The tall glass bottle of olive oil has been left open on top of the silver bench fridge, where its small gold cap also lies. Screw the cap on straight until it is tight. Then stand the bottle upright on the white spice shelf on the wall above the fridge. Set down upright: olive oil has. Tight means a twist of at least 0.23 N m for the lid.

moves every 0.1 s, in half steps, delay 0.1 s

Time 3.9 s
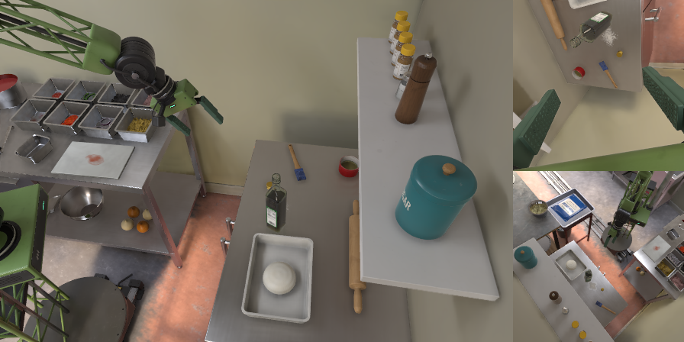C549 R458664430547588511412547505104e328554400

R511548511485468496500
R513548510484468495500
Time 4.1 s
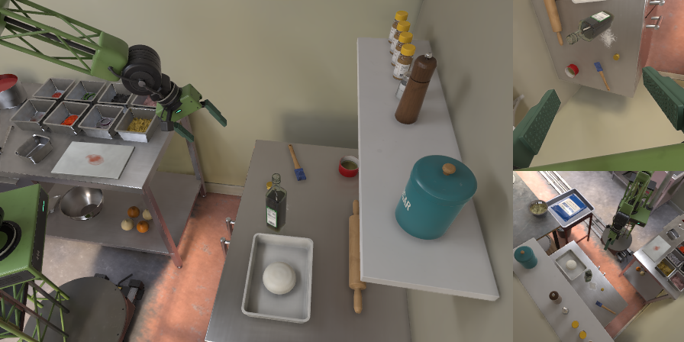C549 R459669431547587512413548492104e332555401

R514548511484468495500
R514548511484468495500
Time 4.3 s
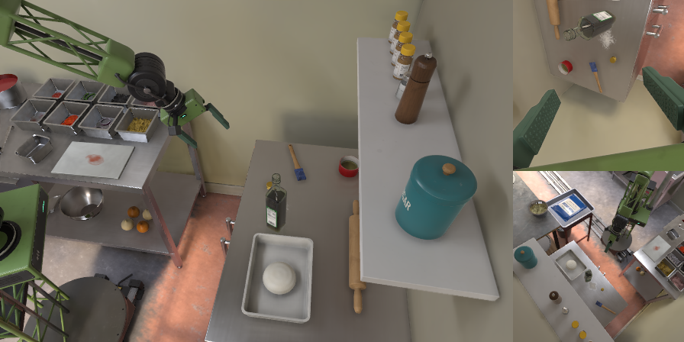C549 R460675432547587512416549478104e336557403

R516548512482468496500
R516548512482468496500
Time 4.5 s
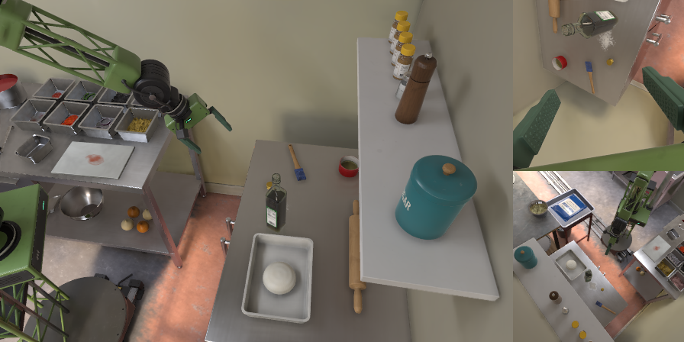C549 R462680433547587512420548465104e340558404

R517548511484468495500
R517548511484468495500
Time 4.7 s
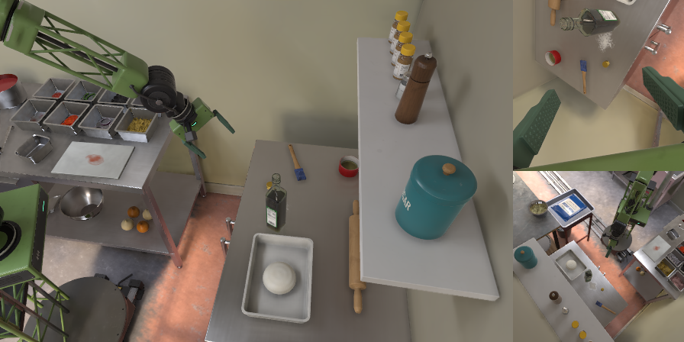C549 R464685434547587512426547452104e344560405

R519550512482468494500
R519550512482468494500
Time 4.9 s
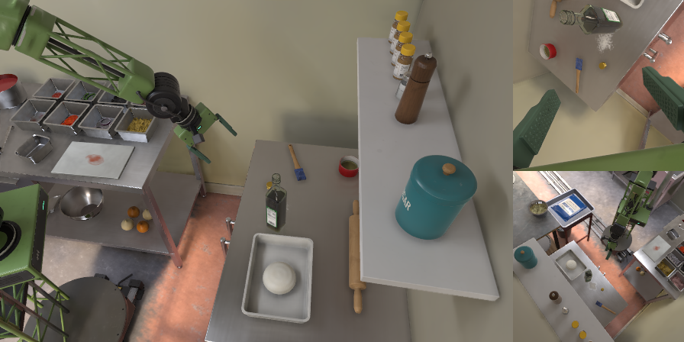C549 R466691436548587512433545440104e349563407

R519548512484468495500
R522550514484468495500
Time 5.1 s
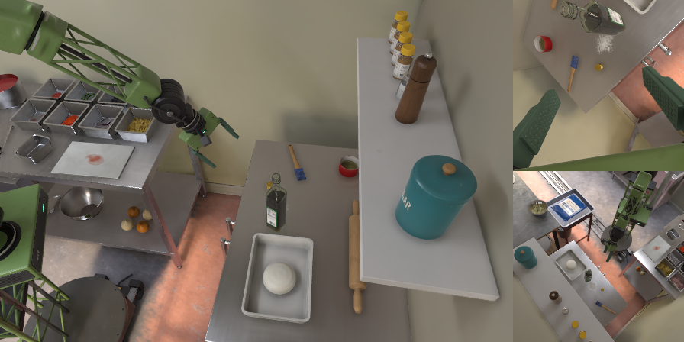C549 R468696437548587512442542430104e353565408

R522550514484468495500
R522550514484468495500
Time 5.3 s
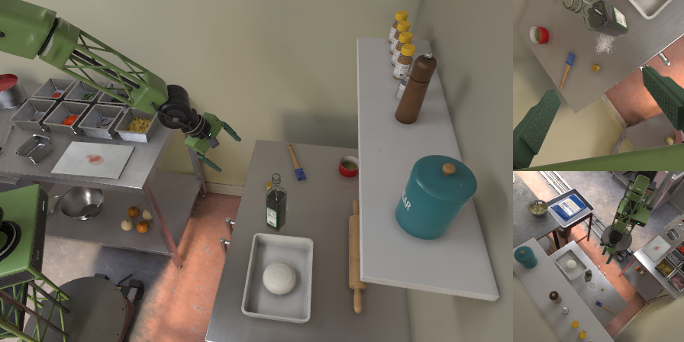C549 R470701439548587512452538421104e358568410

R524548511484468495500
R526550513481468495500
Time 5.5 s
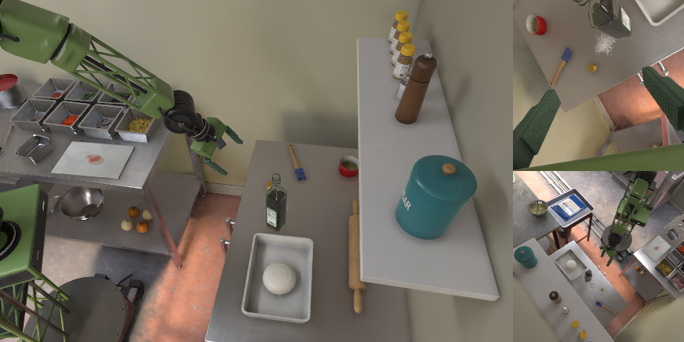C549 R473707440548587513463533413104e363571411

R525550514481470495500
R525548514484470495500
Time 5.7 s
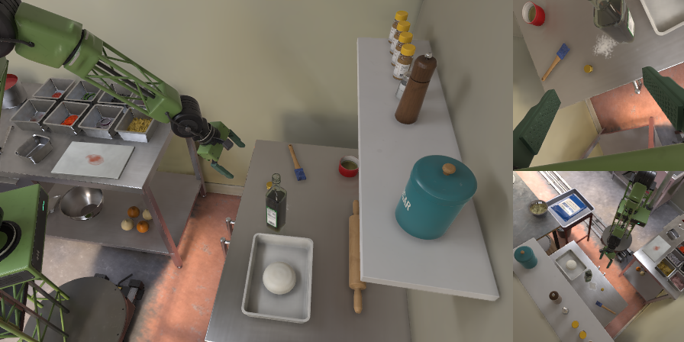C549 R477713442548587512477526406104e368574413

R521540509488476496500
R516528505492482497500
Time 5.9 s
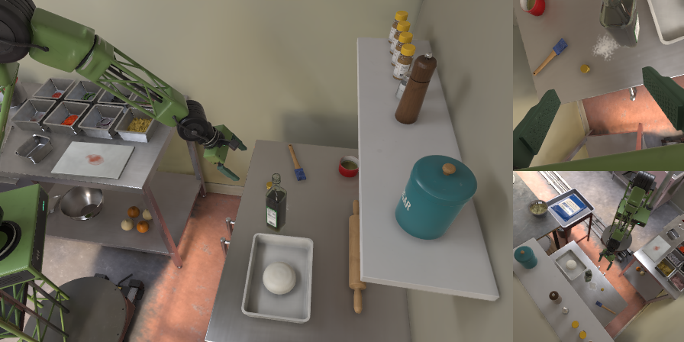C549 R478717442548587513483523404104e372577414

R508514503496490499500
hold
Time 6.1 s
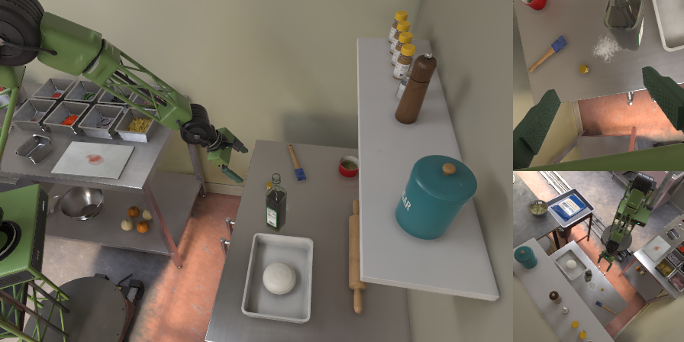C549 R479719443548587513488521403104e374578415

hold
hold
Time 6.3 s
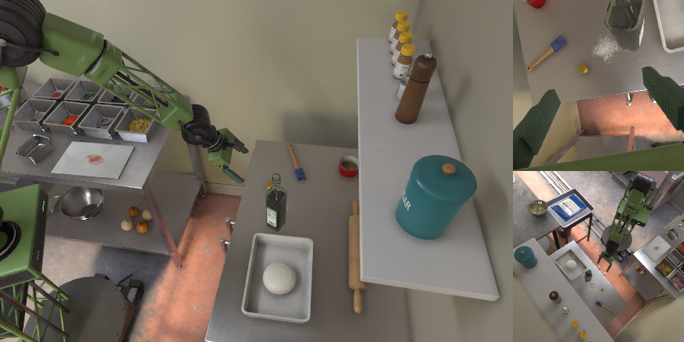C549 R479719443548587513488521403104e374578415

R504512508499498502460
R510526516495494506460
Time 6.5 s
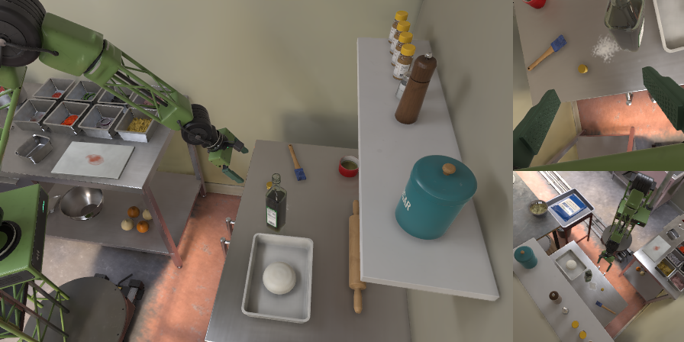C549 R480719443547587513488521403104e374579415

R519544525491488511460
R523558533490484513460
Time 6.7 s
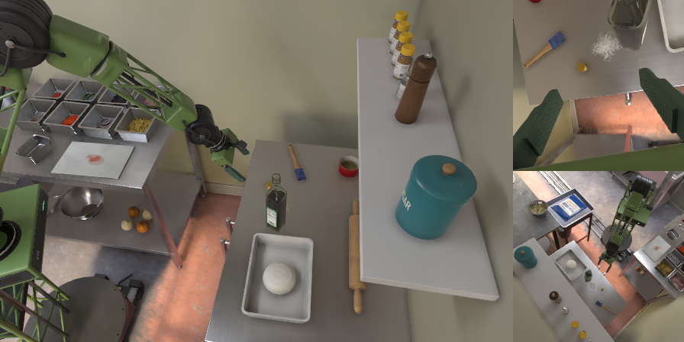C549 R481724446543589512492517402083e378582417

R528570542488482516500
R530578546488480519500
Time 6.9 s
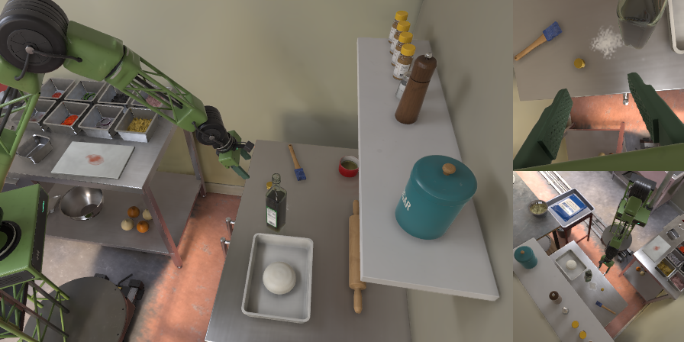C549 R485733452535593510499511401056e385589421

R533582546487478520500
R531580545487476520500
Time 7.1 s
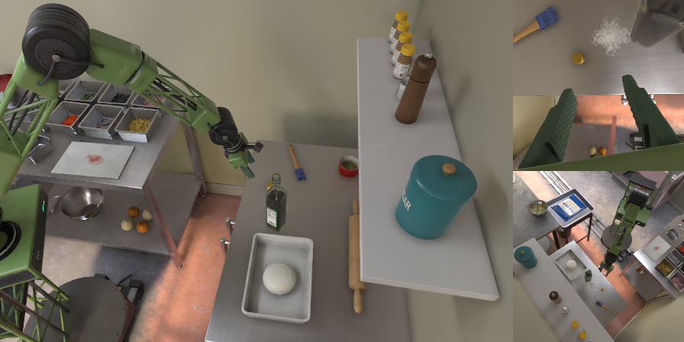C549 R488740455529595509505508400056e392597425

R531580547488476519500
R531580547490478520500
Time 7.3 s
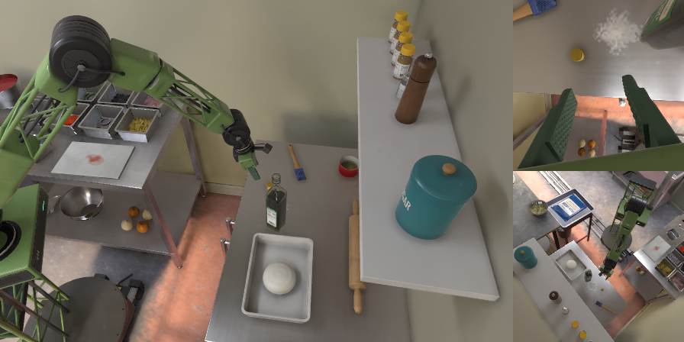C549 R492751461519598506516503401056e400606430

R533580546490478520500
R532578543491478518500
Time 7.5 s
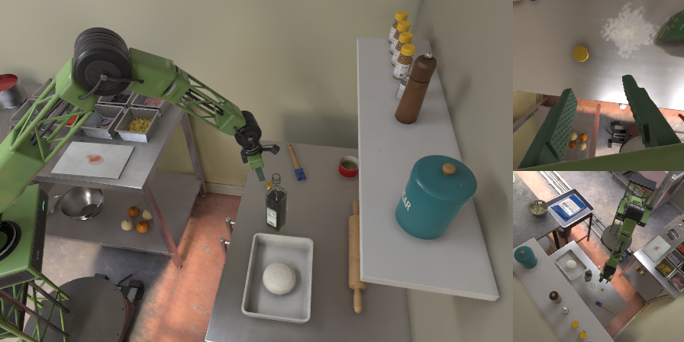C549 R495757465513599504521501402056e407616434

R528568539492480517500
R523558533493484515500
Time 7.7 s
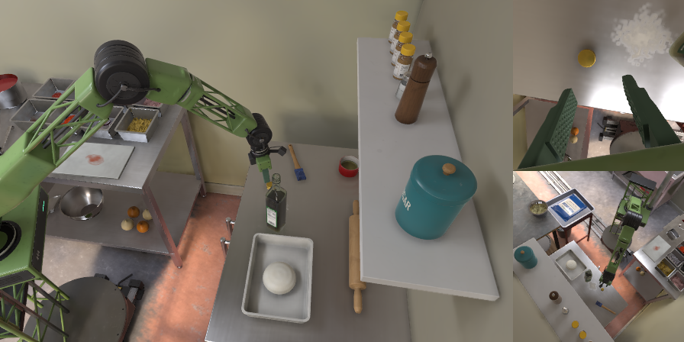C549 R498765469506600502529500404056e412626438

R516542525496488512500
R510528516498492506500
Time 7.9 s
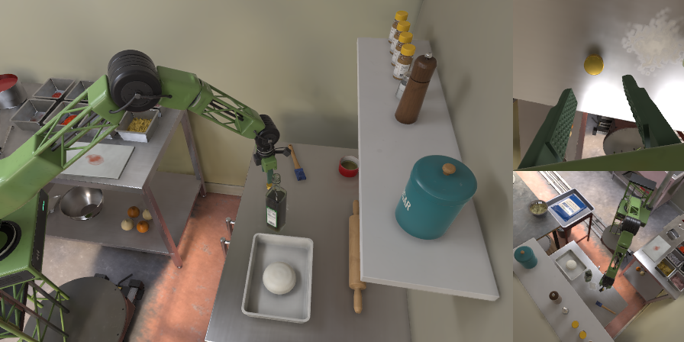C549 R500770472501600500534500406056e416633441

R505510506499496502500
hold
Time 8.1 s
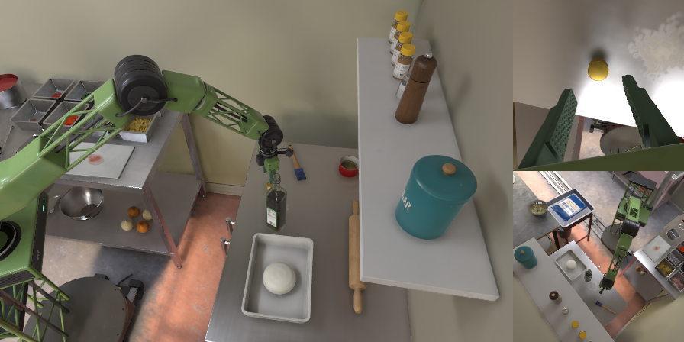C549 R501771473500600500535500406056e417635442

hold
hold
hold
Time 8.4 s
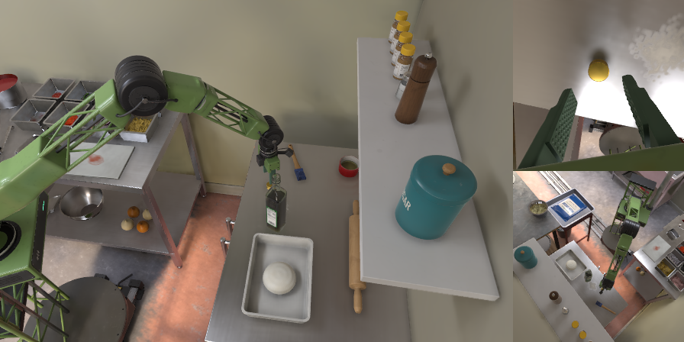C549 R501771473500600500535500406056e417635442

R503514500
R503528500
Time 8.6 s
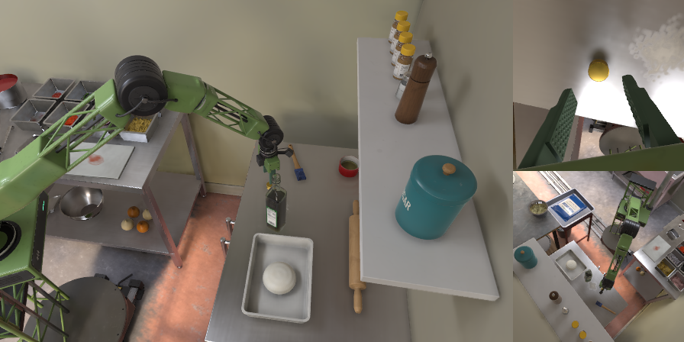C549 R501773473500600500535500406056e417636442

R503538500
R502540501
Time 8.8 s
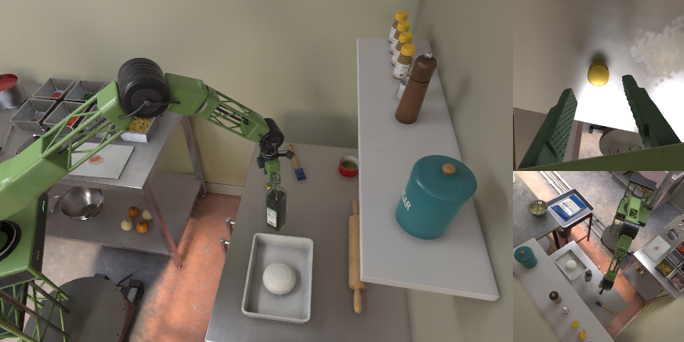C549 R501776473500600500535500406056e418638442

R502544501
R503544500
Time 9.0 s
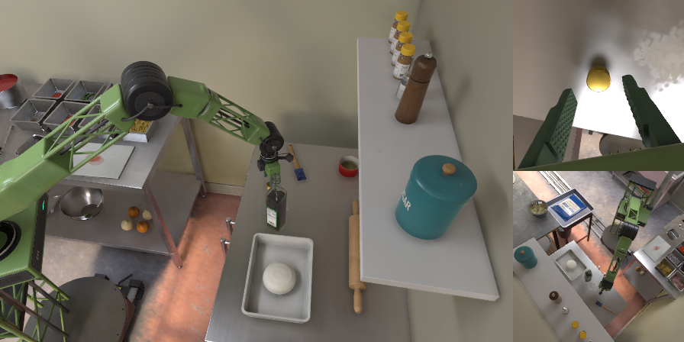C549 R501781473500600500535500406056e420641443

R503536500
R503528500
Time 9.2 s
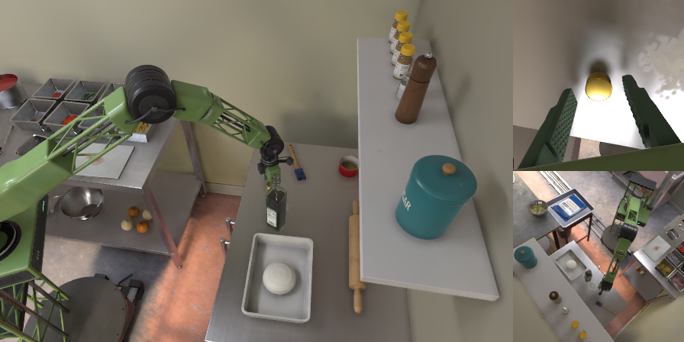C549 R502785473500600500535500406056e421644443

R502514501
R500502500
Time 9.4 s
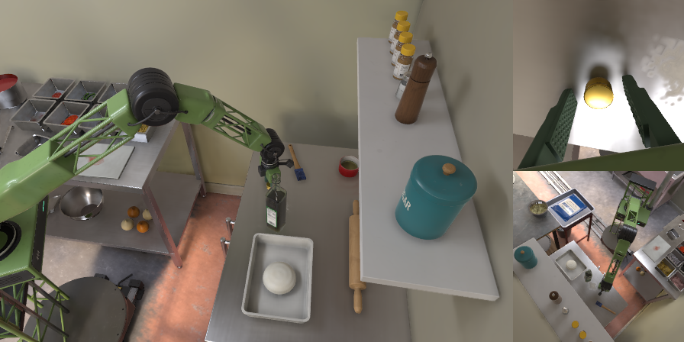C549 R502787473500600500535500406056e422646444

R500500500500500500460
R500500500500500500460
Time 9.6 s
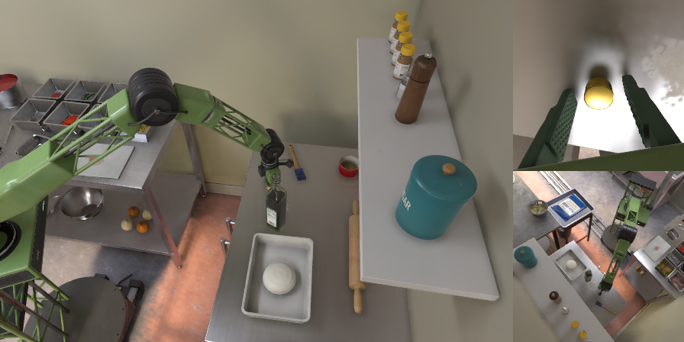C549 R502787473500600500535500406056e422646444

R500500500500500500460
R500498500500500500460
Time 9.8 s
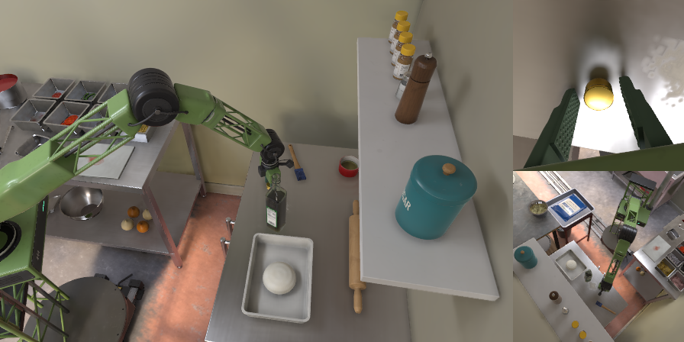C549 R502787473500600500535500406036e422646444

R500500500500500500464
hold
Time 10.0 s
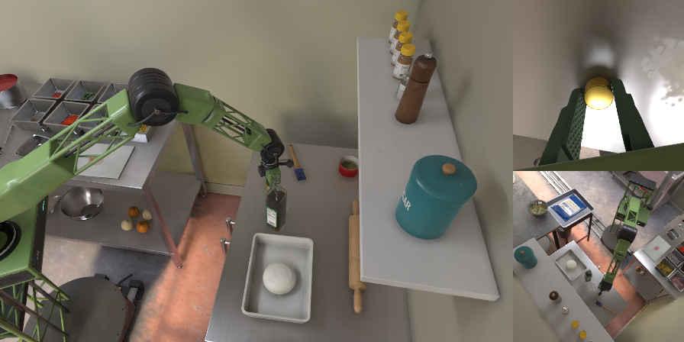C549 R502787473500600500535500406031e422646444

R500498500
R500484500
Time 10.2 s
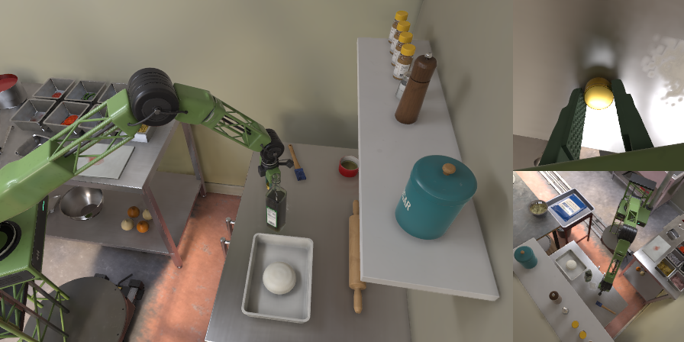C549 R502787473500600500535500406031e422646444

R500466500
R500440497500496500500
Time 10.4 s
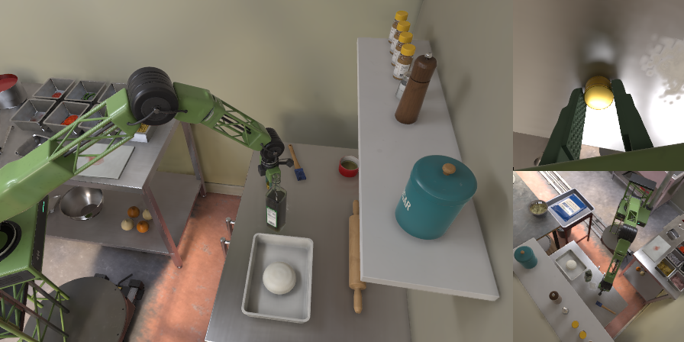C549 R502783473500600500535500406031e421643443

R501420493501490498500
R501404483502482497500
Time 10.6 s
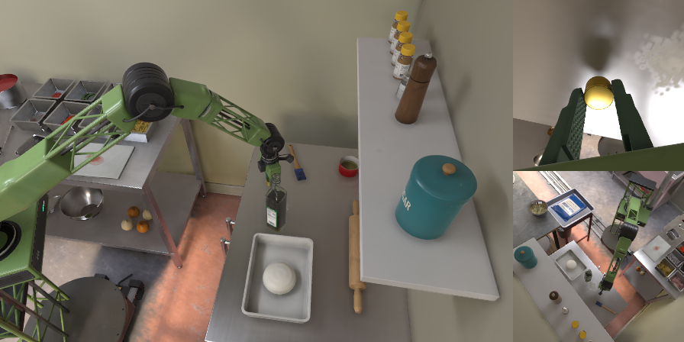C549 R502775473501600500539500408031e418637442

R501398476502474494500
R501398473501468493500
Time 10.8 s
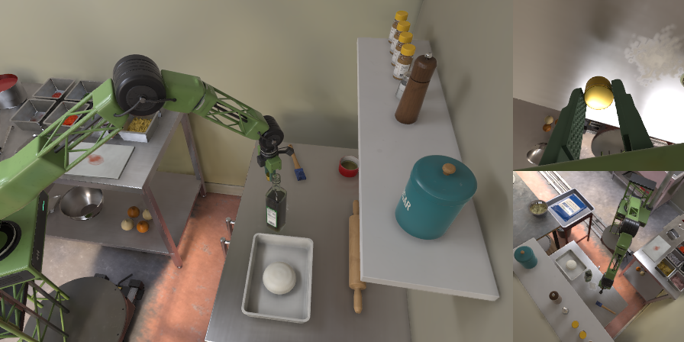C549 R502764470503600501547500412031e415629439

R501398473501464493500
R499400472499464492500
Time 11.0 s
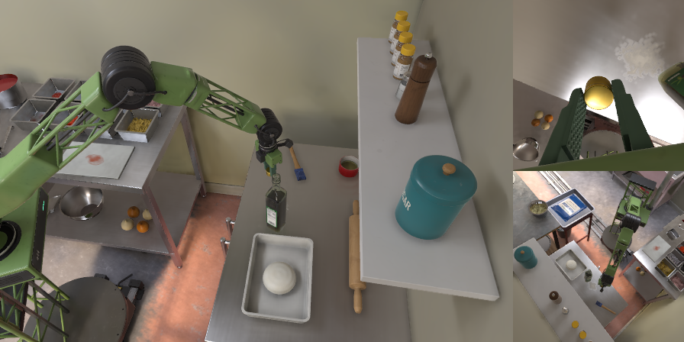C549 R502753467506600502559498419031e410621435

R501402470499464492500
R501400470499464492500
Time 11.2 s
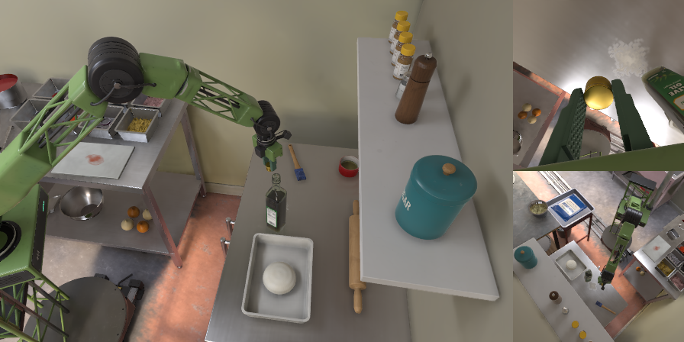C549 R502742464509600503569496428031e406614432

R501400470499464492500
R501400470497464490500
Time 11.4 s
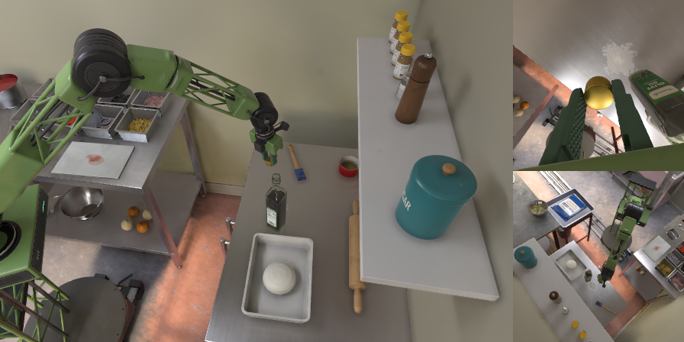C549 R502731460512599504578493438031e401607429

R500404467497464490500
R499412456496464489500
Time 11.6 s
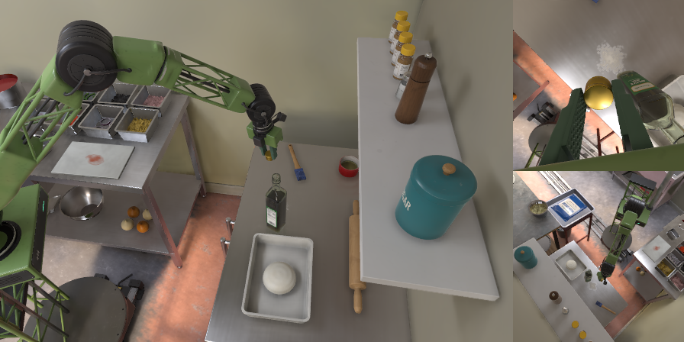C549 R502718456516599505587488452031e396601425

R497424442496466489500
R493442424494468488500
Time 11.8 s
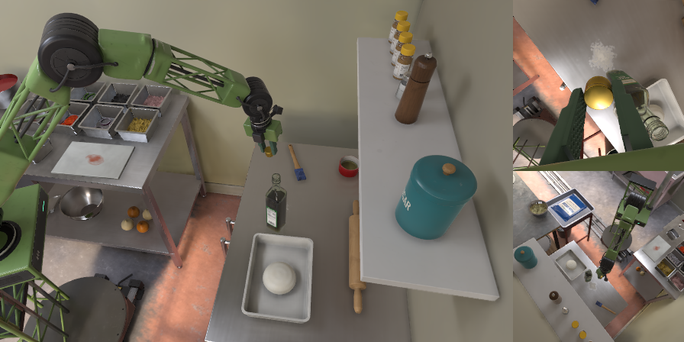C549 R502712451519598505591485461031e392595421

R493464408494472488500
R491486407493478489500
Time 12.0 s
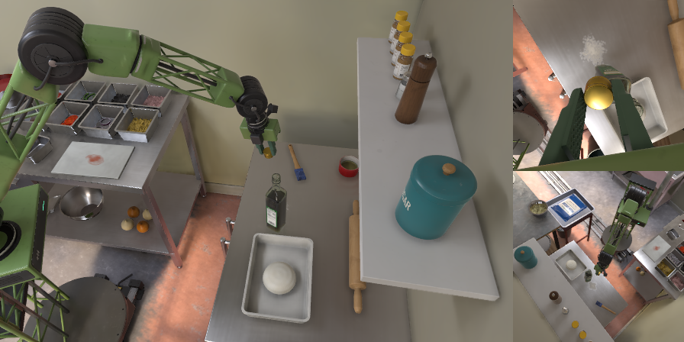C549 R501708441523597505594480472031e388590415

R491500417495484491500
R493506441497490495500
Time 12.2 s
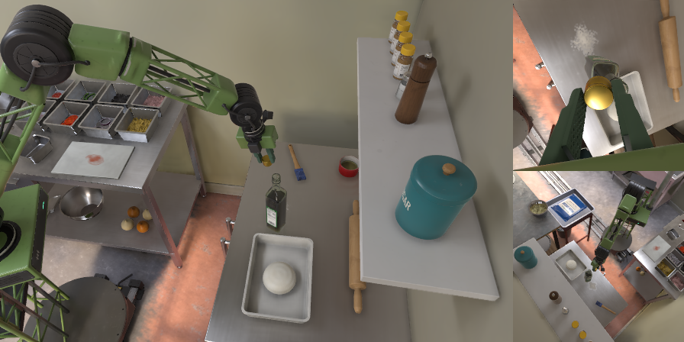C549 R500708432526596505595476478031e386587410

R494504459495488496500
R498504480490464497500
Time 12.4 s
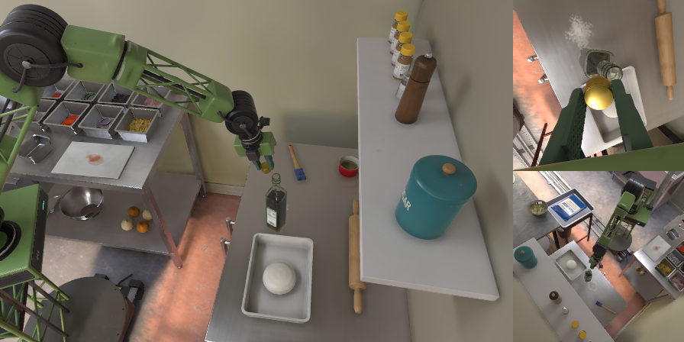C549 R499708427527596505595474486031e385586408

R501502496482436496500
R501500498478424496500
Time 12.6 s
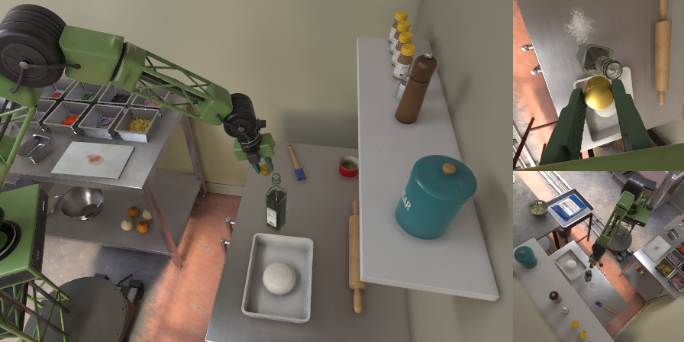C549 R499709427527596505595473514031e385586407

R500500500478422496500
R500500500478422496500
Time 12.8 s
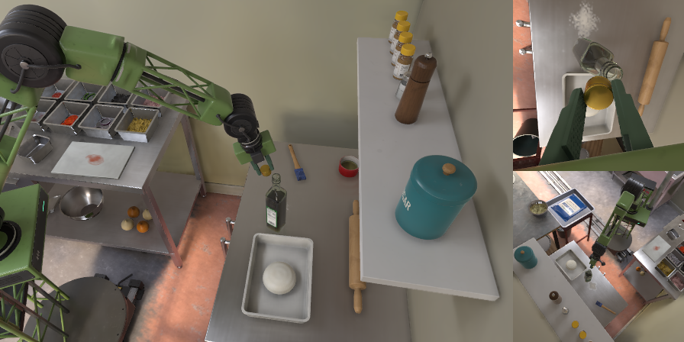C549 R499708427527596505586473543031e385586407

R500500500478422496500
R500500500478422496500
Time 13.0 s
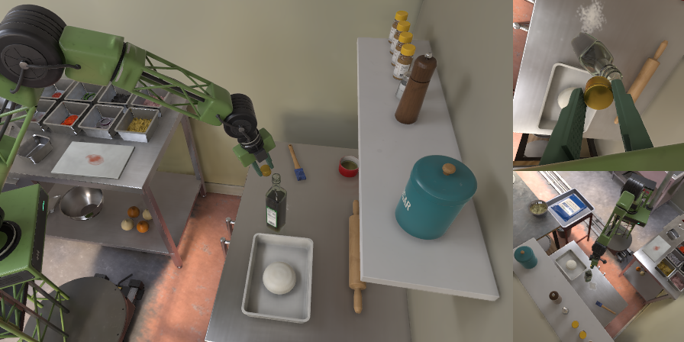C549 R499709427527596505574476562031e385586407

R500500500478422496500
R500500500477422497500
